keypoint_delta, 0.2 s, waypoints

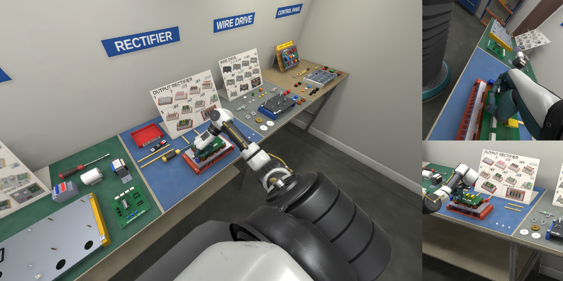R -42 618 449, -8 100 -5, -86 -9 -50, 1, tips 18 35 106, 19 57 109, 7 44 69, -10 41 61, -22 40 55. Base. Head -39 48. Camera 698, 0 75 67, 100 0 0

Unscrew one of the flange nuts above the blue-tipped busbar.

R499501500505500502497499498t501498501i500502500m500500499r500500499l500500500 E502500
